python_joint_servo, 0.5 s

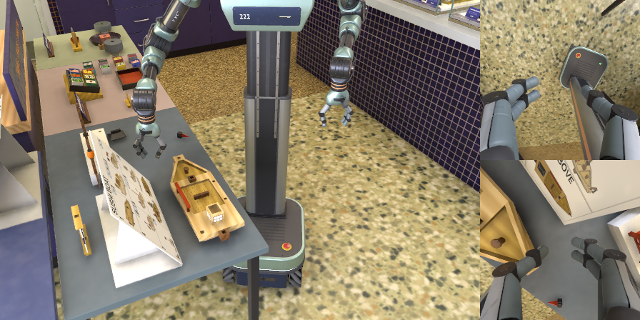R joints -20 36 102 31 -79 101, 317 -421 127, 1 -6 -100, -6 -100 6, 34, tips 0 -26 145, 12 25 147, -12 25 147. L joints -61 17 134 7 -72 119, 101 276 165, 0 2 -100, 28 -96 -2, 64, tips 0 41 145, 12 -40 146, -12 -40 146. Torso joints 928. Base. Camera 1539 65 1024, -80 -10 -59, -10 99 -2
right.servo_j([-0.350, 0.631, 1.772, 0.537, -1.384, 1.761])
right.gripper.move(0.034)
right.move_thumb(0.000, -0.026, 0.145)
right.move_index(0.012, 0.025, 0.147)
right.move_middle(-0.012, 0.025, 0.147)
left.servo_j([-1.071, 0.295, 2.347, 0.130, -1.264, 2.074])
left.gripper.move(0.064)
left.move_thumb(0.000, 0.041, 0.145)
left.move_index(0.012, -0.040, 0.146)
left.move_middle(-0.012, -0.040, 0.146)
torso.move(0.928)
base.move(0.000, 0.000, 0.000)

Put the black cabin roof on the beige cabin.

right.servo_j([-0.718, 1.015, 1.746, 0.835, -0.978, 2.125])
left.move_thumb(0.000, 0.042, 0.145)
